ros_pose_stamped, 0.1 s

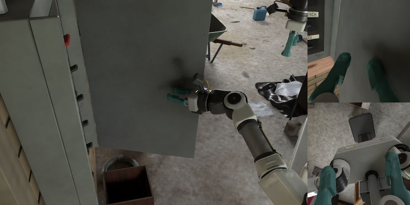R 278 -2 1674, 0 0 -100, 0 -100 0, 72. L 531 254 1553, 99 1 -17, 2 -100 0, 24. Camera 194 882 2053, 44 -67 -60, -84 -55 0
right_pose: {position: {x: 0.2784, y: -0.0017, z: 1.6743}, orientation: {x: 1.000, y: 0.000, z: 0.000, w: 0.001}}
right_gripper: {position: 0.0720}
left_pose: {position: {x: 0.5306, y: 0.2543, z: 1.5527}, orientation: {x: -0.764, y: -0.007, z: -0.645, w: 0.003}}
left_gripper: {position: 0.0239}

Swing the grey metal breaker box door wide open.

right_pose: {position: {x: 0.2799, y: -0.0010, z: 1.6741}, orientation: {x: 1.000, y: 0.000, z: -0.001, w: 0.001}}
left_pose: {position: {x: 0.5742, y: 0.2202, z: 1.5406}, orientation: {x: -0.759, y: -0.005, z: -0.651, w: 0.006}}
left_gripper: {position: 0.0240}
